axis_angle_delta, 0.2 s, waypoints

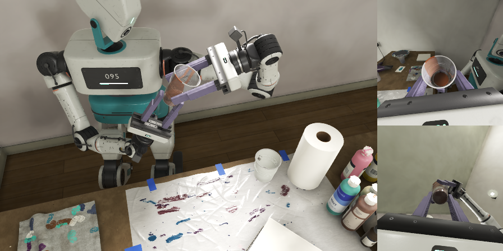R 369 217 1095, 4 50 87, -1 87 -50, 50. L 374 228 1140, 14 -92 -36, -96 -22 17, 68. Camera 978 268 1652, -68 0 -74, 1 100 -1

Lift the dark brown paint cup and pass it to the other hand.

right position: 0.0 0.0 0.0; rotation: -1.00 -0.01 0.06 0.2; gripper: 4.9
left position: 0.0 0.0 0.0; gripper: 9.3
